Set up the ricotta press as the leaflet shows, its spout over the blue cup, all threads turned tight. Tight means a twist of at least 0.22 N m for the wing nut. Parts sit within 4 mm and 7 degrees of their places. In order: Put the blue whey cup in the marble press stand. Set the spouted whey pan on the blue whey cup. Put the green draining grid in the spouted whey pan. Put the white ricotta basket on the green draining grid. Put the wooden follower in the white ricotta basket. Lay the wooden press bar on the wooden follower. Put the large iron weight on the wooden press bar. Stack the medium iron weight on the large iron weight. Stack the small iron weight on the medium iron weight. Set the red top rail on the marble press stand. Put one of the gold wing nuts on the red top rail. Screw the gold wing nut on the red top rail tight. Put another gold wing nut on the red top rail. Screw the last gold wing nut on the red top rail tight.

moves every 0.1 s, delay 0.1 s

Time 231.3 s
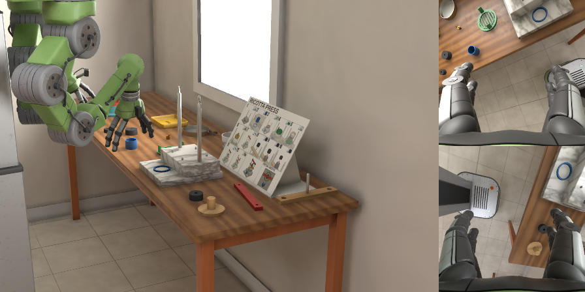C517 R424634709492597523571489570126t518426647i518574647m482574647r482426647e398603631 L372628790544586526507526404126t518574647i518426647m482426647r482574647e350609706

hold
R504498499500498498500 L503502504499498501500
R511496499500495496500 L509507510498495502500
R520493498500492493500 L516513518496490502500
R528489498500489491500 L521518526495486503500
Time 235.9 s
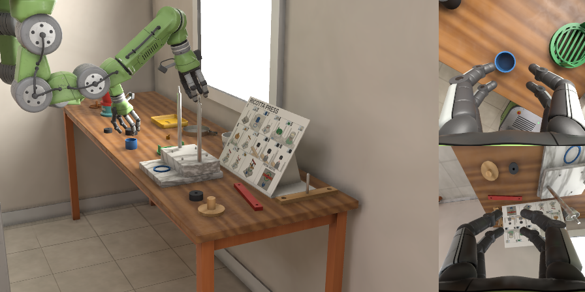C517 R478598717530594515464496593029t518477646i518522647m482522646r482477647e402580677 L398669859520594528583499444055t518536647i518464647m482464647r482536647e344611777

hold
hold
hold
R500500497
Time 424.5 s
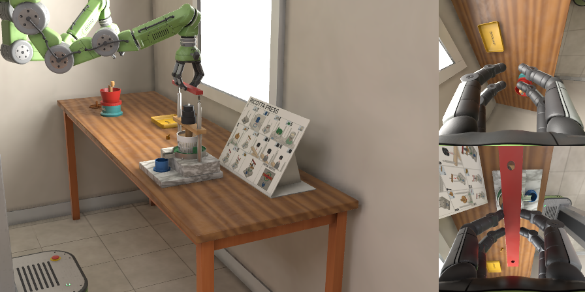C517 R468606790499600499411499455022t518482646i518520646m482520646r482482646e394564779 L375600945524594524409530473020t518518647i518482646m482482646r482518647e317588887

R500504500
R499505499
R498507500
R498509500
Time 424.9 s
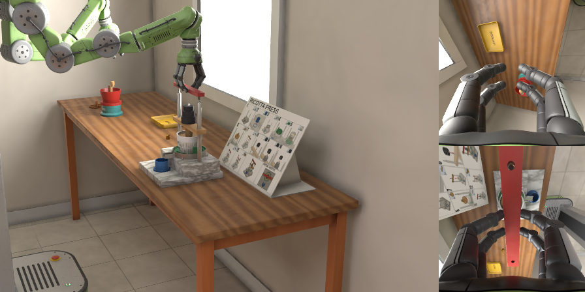C517 R469609790499600499411499455022t518482646i518520646m482520646r482482646e395566779 L375600945524594524409530473020t518518647i518482646m482482646r482518647e316588887

R499511500
R499511500
R498509500
R498506499
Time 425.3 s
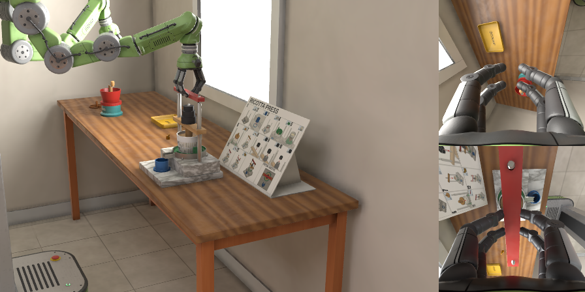C517 R469614790499600499411499455022t518482646i518520646m482520646r482482646e395569779 L375600945524594524409530473020t518518647i518482646m482482646r482518647e317588887

R498504499
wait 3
Rt500511496i500483493m500483494r500516494
Rt500499500i500499500m500499500r500501500
Ri500501500m500501500r500499500
R499500500t500499500i500501500m500501500r500499500
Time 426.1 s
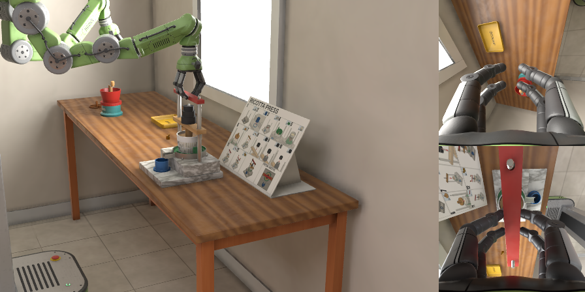C517 R469615790500600499411499455025t518480646i518521646m482521646r482480646e395570779 L375600945524594524409530473020t518518647i518482646m482482646r482518647e317588887

Rt500499500i500501500m500501500r500499500
Rt500498500i500502500m500502500r500498500
Rt500492500i500506500m500507500r500493500
Rt500493500i500506500
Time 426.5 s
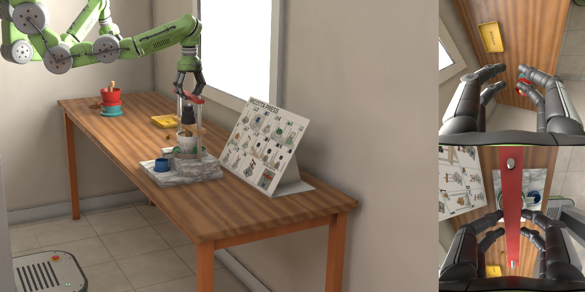C517 R469615790499600499411499455029t518478646i518523646m482523646r482478646e395570779 L375600945524594524409530473020t518518647i518482646m482482646r482518647e317588887

Ri500504500m500504500
Ri500501500
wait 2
R499488499
R498477499t500503500i500497500m500498500r500502500
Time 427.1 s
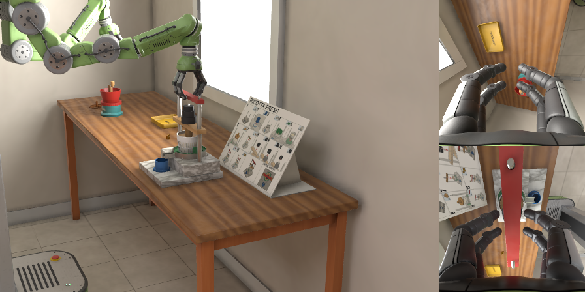C517 R469615790499600499411499455040t518472646i518528647m482528646r482473646e395570779 L375600945524594524409530473020t518518647i518482646m482482646r482518647e316588887

R495471499501500497500t500508500i500492500m500492500r500507500
R491473500501499494500t500502500i500497500m500497500r500502500
R487477499502500489500t500509497i500486496m500487496r500513496
R484480499502500486500t500504500i500496500m500497500r500503500
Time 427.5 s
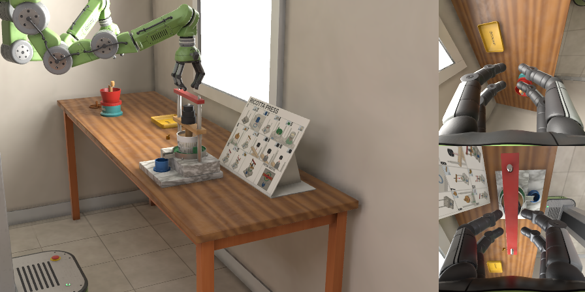C517 R468605790504600500411503455030t518477647i518523647m482524646r482477646e392566779 L375600945524594524408530473020t518518647i518482646m482482646r482518647e316588887

R485486498503500485500i500497501m500497501r500502501
R489491498503500485500t500499501i500500501m500501501r500499501
R493496498502500488500t500509497i500485495m500486496r500514496
R496498498501500491500t500501500i500500501m500499500r500501500
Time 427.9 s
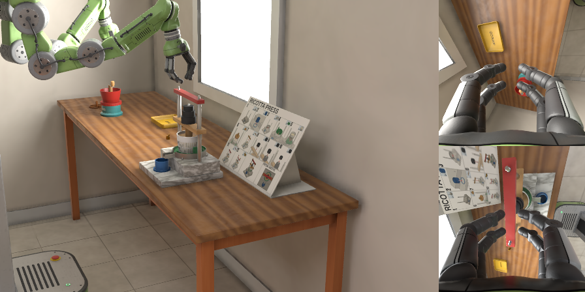C517 R463599790525597504414524455021t518481646i518518646m482519646r482480646e380576777 L374600945524594524409530473020t518518647i518482646m482482646r482518647e317588887

R498499498501500495500t500503499i500496499m500496499r500504499
Rt500496502i500507503m500506503r500494503
Ri500505501m500504502
hold
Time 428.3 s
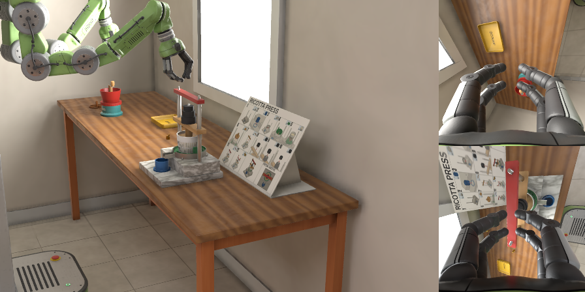C517 R462598789534594505417533456013t518485645i518513645m482515645r482485645e377581776 L375600945524594524409530473020t518518647i518482646m482482646r482518647e317588887

hold
B504502500
B510505500
B518509500
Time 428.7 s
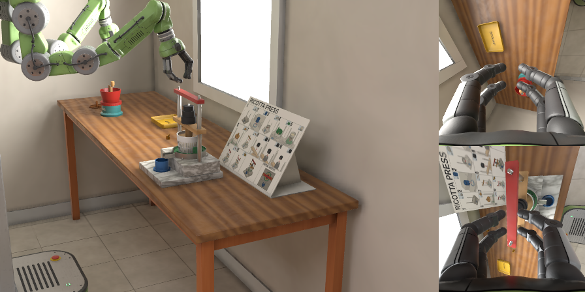C517 R462598789534594505416532456020t518482647i518518647m482518647r482482647e377580777 L375599945524594524409530473020t518518647i518482646m482482646r482518647e317588887

B526512500
B533515500
B539518500
B545521500
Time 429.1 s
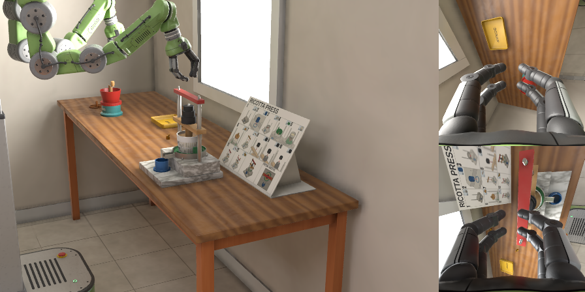C517 R469598797534594505416533456020t518482647i518518647m482518647r482482647e384580785 L381599953524594524409530473020t518518647i518482646m482482646r482518647e324588896

B549523500
B552525500
B555526500
B556526500
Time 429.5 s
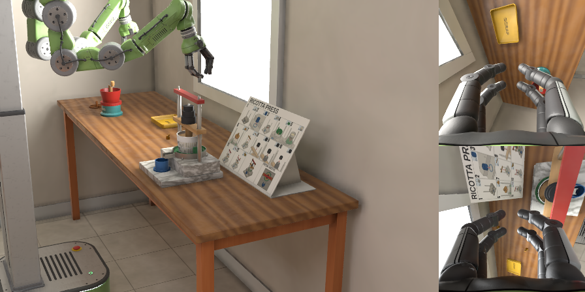C517 R483598815534594505416532456020t518482647i518518647m482518647r482482647e397580803 L395600971524594524409530473020t518518647i518482646m482482646r482518647e337588913

B557527500
B556527500
B554526500
B552524500
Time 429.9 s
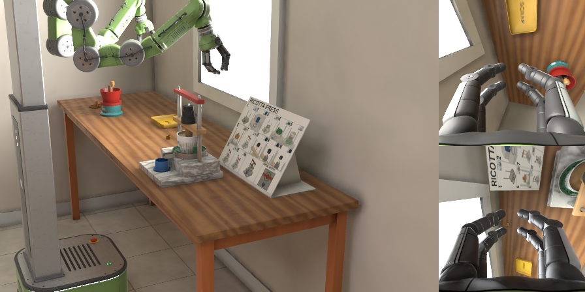C517 R499598836533594505416532456020t518482647i518518647m482518647r482482647e413580823 L411600992524594524408530473020t518518647i518482646m482482646r482518647e353588934

B548522500
R498499498 B543520500
B537517500
B531515500
